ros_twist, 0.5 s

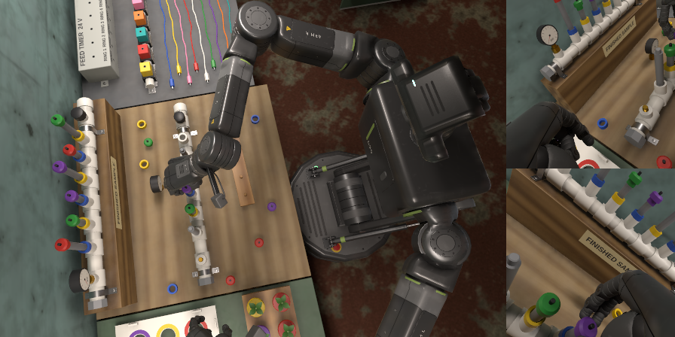R 594 -30 129, 1 1 -100, 100 0 1, 16, tips 15 32 124, 23 63 125, 5 63 124, -10 43 56, -22 42 51. L 574 304 163, -12 -21 -97, -87 50 0, 26, tips 15 -19 124, 15 -76 125, 6 -44 74, -10 -41 66, -21 -40 59. Base. Camera 464 193 991, -6 -27 -96, -98 19 0

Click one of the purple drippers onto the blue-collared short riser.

right_twist: {linear: {x: 0.006, y: 0.000, z: 0.022}, angular: {x: 0.00, y: -0.01, z: 0.00}}
right_gripper: {position: 0.001}
right_thumb: {thumb_x: 0.000, thumb_y: 0.002, thumb_z: -0.001}
right_index: {index_x: 0.002, index_y: 0.003, index_z: 0.000}
right_middle: {middle_x: 0.000, middle_y: 0.000, middle_z: 0.000}
right_ring: {ring_x: 0.000, ring_y: 0.000, ring_z: 0.000}
right_little: {little_x: 0.000, little_y: 0.000, little_z: 0.000}
left_twist: {linear: {x: 0.003, y: 0.000, z: -0.002}, angular: {x: 0.00, y: 0.00, z: 0.00}}
left_gripper: {position: 0.026}
left_thumb: {thumb_x: 0.000, thumb_y: 0.000, thumb_z: 0.000}
left_index: {index_x: 0.000, index_y: 0.000, index_z: 0.000}
left_middle: {middle_x: 0.000, middle_y: 0.000, middle_z: 0.000}
left_ring: {ring_x: 0.000, ring_y: 0.000, ring_z: 0.000}
left_little: {little_x: 0.000, little_y: 0.000, little_z: 0.000}
cmd_vel: {linear: {x: 0.000, y: 0.000}, angular: {z: 0.000}}
